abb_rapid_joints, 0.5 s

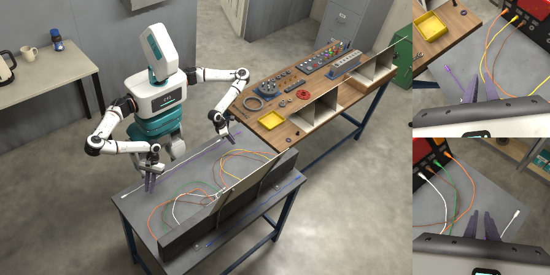R joints 104 55 -120 130 -119 88 -43, 410 -318 93, 29 -38 -88, -85 -52 -5, 19. L joints 102 46 -119 126 -115 92 -40, 418 290 93, 27 42 -87, 84 -54 0, 19. Torso joints 383. Base. Camera 1400 -822 1716, -50 45 -74, 63 77 4
T_ROB_R: MoveAbsJ [103.7,55.2,-120.3,129.9,-118.6,88.3,-43.0], vmax, fine, tool0;
T_ROB_R: g_MoveTo 18.6;
T_ROB_L: MoveAbsJ [102.0,46.1,-118.6,126.2,-115.4,91.7,-39.9], vmax, fine, tool0;
T_ROB_L: g_MoveTo 18.6;
Set_torso [383.4];
Set_base [0.0,0.0,0.0];

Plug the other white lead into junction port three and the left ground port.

T_ROB_R: MoveAbsJ [101.8,69.1,-123.8,133.7,-120.6,94.5,-33.7], vmax, fine, tool0;
T_ROB_L: MoveAbsJ [95.2,40.2,-115.6,129.5,-107.5,99.8,-11.2], vmax, fine, tool0;
Set_base [0.1,0.0,0.0];
